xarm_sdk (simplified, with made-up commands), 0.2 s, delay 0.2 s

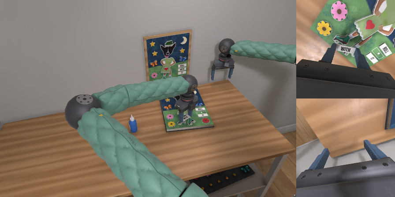R 949 -296 82, 0 0 -100, 20 98 0, 99. L 725 48 58, 0 1 -100, 36 -93 -1, 52. Base. Camera 5 417 835, 76 -19 -63, -29 -96 -7
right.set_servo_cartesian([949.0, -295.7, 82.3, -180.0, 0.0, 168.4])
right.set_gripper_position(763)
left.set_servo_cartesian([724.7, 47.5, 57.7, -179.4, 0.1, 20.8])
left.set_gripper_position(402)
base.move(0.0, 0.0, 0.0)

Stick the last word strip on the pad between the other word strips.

right.set_servo_cartesian([949.0, -296.0, 82.2, -179.9, 0.1, 168.4])
left.set_servo_cartesian([752.1, -45.4, 54.9, -179.9, -0.2, -4.4])
left.set_gripper_position(370)
